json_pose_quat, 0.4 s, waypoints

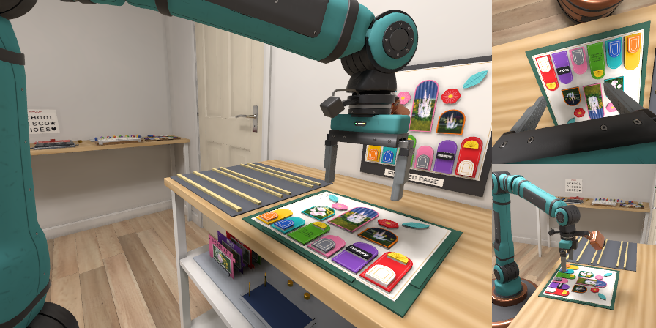R 324 -536 123, 0 0 -100, 56 83 0, 108. Base. Camera -111 -457 249, 93 29 -23, 30 -95 1
{"arm": {"position": [0.324, -0.536, 0.123], "rotation": [0.002, -0.293, -0.956, 0.002], "gripper": 0.108}, "base": [0.000, 0.000, 0.000]}

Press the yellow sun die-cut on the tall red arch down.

{"arm": {"position": [0.344, -0.493, 0.178], "rotation": [-0.001, -0.293, -0.956, 0.000], "gripper": 0.110}}
